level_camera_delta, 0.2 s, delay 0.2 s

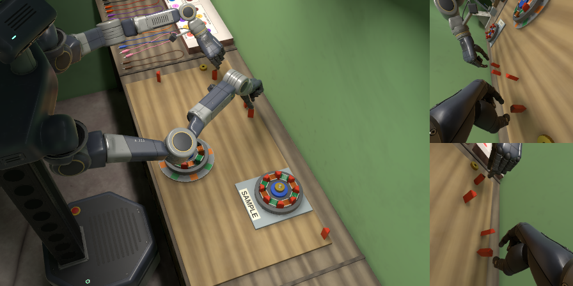R 145 1119 1073, 33 94 -6, 17 1 99, 12, tips 15 28 124, 15 67 125, 6 43 74, -10 40 66, -22 39 59. L 5 1116 1285, 29 94 18, -51 0 86, 13, tips 15 -27 124, 15 -67 125, 6 -43 74, -10 -40 66, -21 -39 59. Base. Camera 2011, 0 79 62, 100 0 0

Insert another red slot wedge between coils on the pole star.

R499525499501500499499t500500500i500500500m500500500r500500500l500500500 L500500500500500500499t500500500i500500500m500499500r500500500l500500500 B500500500
